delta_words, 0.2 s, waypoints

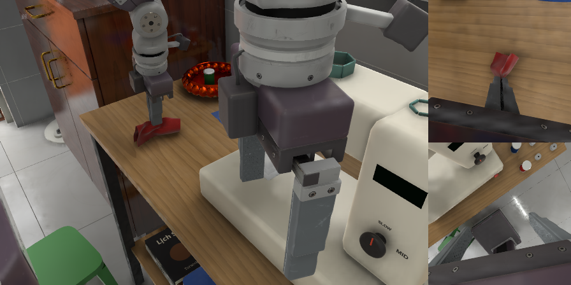R 44 263 244, 0 100 0, 24 0 -97, 110. L -155 478 739, -10 98 18, 46 20 -87, 2. Camera 536, -2 60 80, 100 4 0

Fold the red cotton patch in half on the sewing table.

R near 1 tipaway 0 L right 12 down 17 near 24 tipaway 7 tipleft 4 open 2
